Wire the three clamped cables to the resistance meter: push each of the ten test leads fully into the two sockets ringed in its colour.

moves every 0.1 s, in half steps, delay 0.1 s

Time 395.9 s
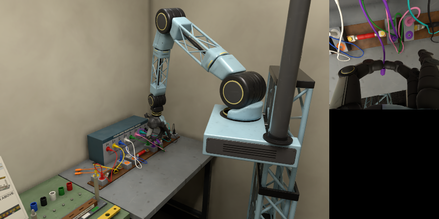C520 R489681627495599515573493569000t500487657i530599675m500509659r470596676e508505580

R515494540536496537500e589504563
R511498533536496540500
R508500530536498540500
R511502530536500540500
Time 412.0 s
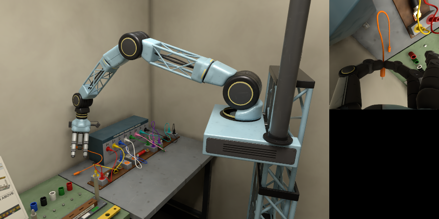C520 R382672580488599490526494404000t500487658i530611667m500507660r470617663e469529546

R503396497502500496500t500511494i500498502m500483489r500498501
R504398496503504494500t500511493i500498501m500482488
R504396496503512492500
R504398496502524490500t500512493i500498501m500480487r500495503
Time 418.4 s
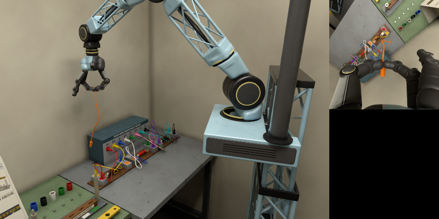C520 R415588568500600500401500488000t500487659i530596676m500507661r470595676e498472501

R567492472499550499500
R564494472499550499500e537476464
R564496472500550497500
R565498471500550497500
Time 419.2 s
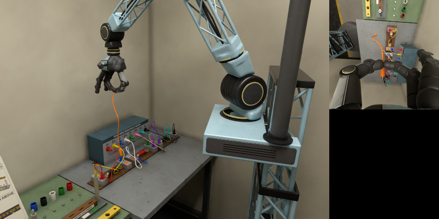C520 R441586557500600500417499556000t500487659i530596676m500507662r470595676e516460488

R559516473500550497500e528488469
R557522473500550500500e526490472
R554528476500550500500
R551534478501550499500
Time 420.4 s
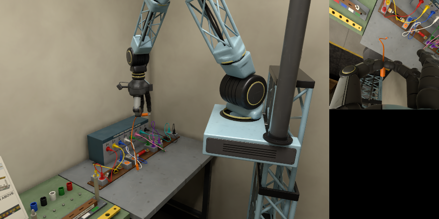C520 R472613543501600500515500599000t500487659i530596676m500507662r470595676e514463473

R510556496500530500500e458528498
R509550498501522501500e462524505
R507542499501514501500e469520507
R504536502501508501500e471520507
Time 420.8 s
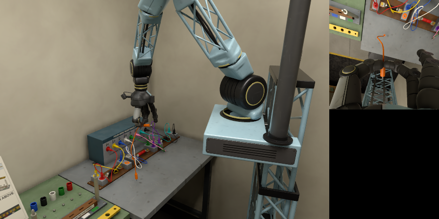C520 R474625542501600499536500593000t500487659i530596676m500507662r470595676e504470473

R492544515507506496500e456538496
R480554534516508494500e439558483
R469562549524510497500e432572473
R468560554532512503500e438572470
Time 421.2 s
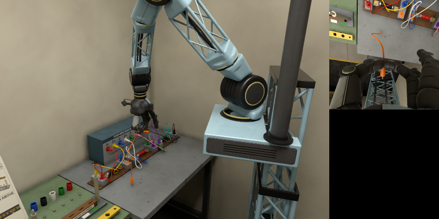C520 R473636546503600505543494590000t500487659i530596676m500507662r470595676e495478472

R475546544532510509500e463544483
R483532529526508514500e488510508
R488524522525506518500
R495522521523504514500
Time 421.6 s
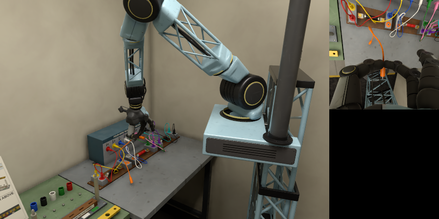C520 R467645554501597523550480584000t500487659i530596676m500507662r470595676e485488469

R508520515517504507500e515460600
R511516506510504505500e521458619
R500506506507502507500e525458617
R488498505507498510500e526468603
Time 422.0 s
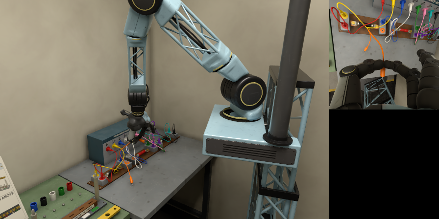C520 R467651558495593537555472578000t500487659i530596676m500507662r470595676e487482486

R484496503505498509500e521478583
R490502504505500509500e511492557
R497506506505502506500e505500544
R496506504505500506500e504502540
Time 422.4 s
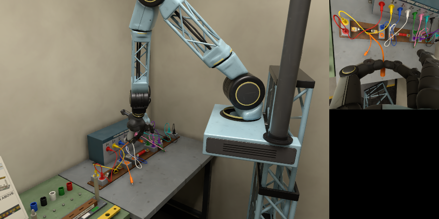C520 R465651560489590541557472577000t500487659i530596676m500507662r470595676e491478503

R496504504507500507500
R497506506507500507500
R497506506505502506500
R496506504505502506500
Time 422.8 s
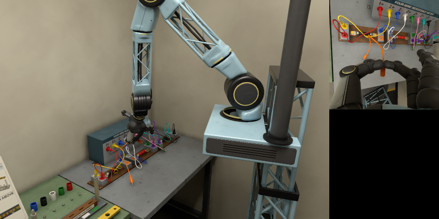C520 R464652561485588546559470575000t500487659i530596676m500507662r470595676e491479509

R497508508508502509500e487514509
R493518517517500519500e465538512
R489530524527502530500e439568507
R485534525529502535500e426590508
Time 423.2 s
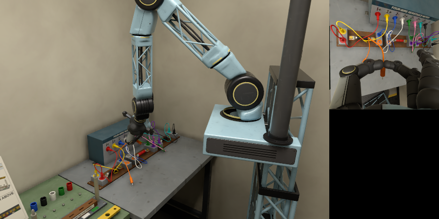C520 R463653563481584550561470573000t500487659i530596676m500507662r470595676e487483512

R485534525529500535500
R486532526528498537500
R489532526527498535500
R487532525524498535500
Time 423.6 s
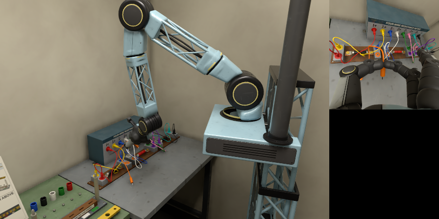C520 R459660569462563567570472566000t500487659i530596676m500507662r470595676e472503514

R487532525524496535500
R487532528524496535500
R486534529524494535500
R487534531522494534500
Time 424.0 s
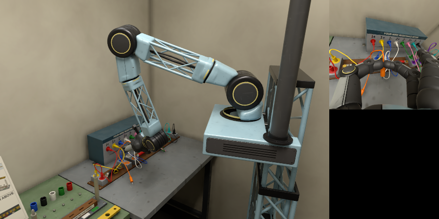C520 R456666574449544574574479564000t500487659i530596676m500507662r470595676e461528517

R487538533522492534500
R484540536521490532500e481640509
R478546539520488534500
R475552541517488533500
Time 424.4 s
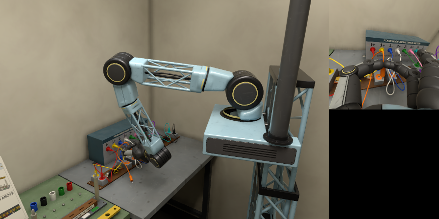C520 R453673581438518576575487564000t500487659i530596676m500507662r470595676e455556519

R478552539512490522500
R480542532505496509500
R487524515
R496510504
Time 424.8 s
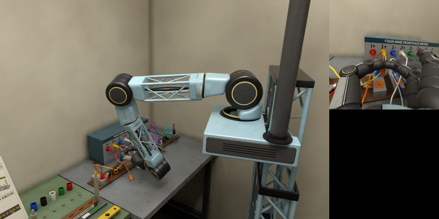C520 R448682589431499572572495569000t500487659i530596676m500507662r470595676e456577524

hold
hold
hold
hold
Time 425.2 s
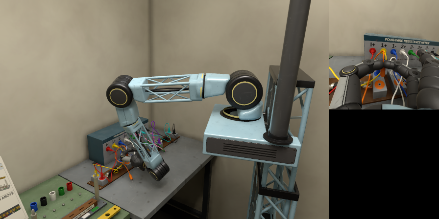C520 R447685590431498573573495569000t500487659i530596676m500507662r470595676e456578524

hold
R496510496
R492522491
R493522493
R497516497
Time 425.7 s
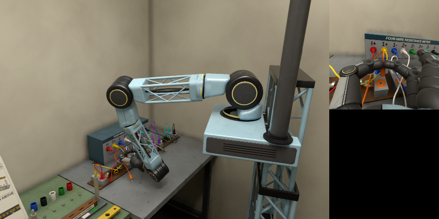C520 R446686589431499573573495569000t500487659i530596676m500507662r470595676e456580524

R500512500
R500510500
R500508500
R501506501
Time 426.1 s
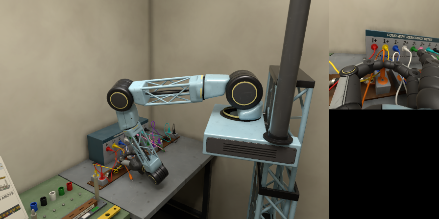C520 R445690589431498573573495569000t500487659i530596676m500507662r470595676e456583524

R504504499
R510504496
R513504494
R515506492
